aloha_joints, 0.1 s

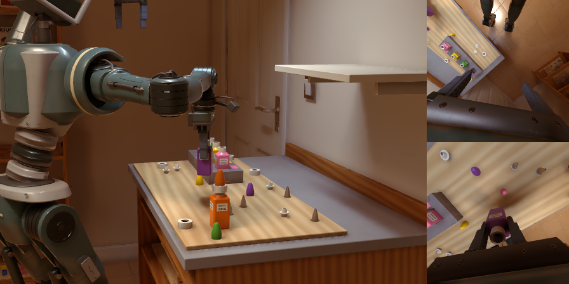R joints 99 105 -96 135 -90 93 87, 260 -403 1000, 1 -1 -100, -84 -55 0, 39. L joints 156 5 -130 63 -22 104 -139, 412 60 1359, 0 0 -100, 0 100 0, 110. Torso joints 426. Base. Camera -931 -1433 1320, 75 63 -18, 64 -77 0
[2.715, 0.092, -2.267, 1.095, -0.392, 1.809, -2.427, 1.00, 1.726, 1.836, -1.674, 2.357, -1.577, 1.631, 1.512, 0.36, 0.426, 0.000, 0.000, 0.000]

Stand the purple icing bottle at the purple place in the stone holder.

[2.716, 0.093, -2.267, 1.096, -0.392, 1.809, -2.427, 1.00, 1.725, 1.620, -1.643, 2.299, -1.528, 1.637, 1.632, 0.32, 0.426, 0.000, 0.000, 0.000]
